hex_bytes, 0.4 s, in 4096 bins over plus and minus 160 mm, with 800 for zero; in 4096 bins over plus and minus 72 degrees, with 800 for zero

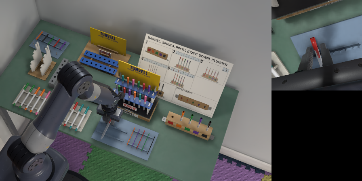R -54 1667 810, 0 100 0, 92 0 -38, 21. Base. Camera 1689, 3 86 51, 100 -4 0

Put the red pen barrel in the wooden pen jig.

7FE803827800800800CF7800800800
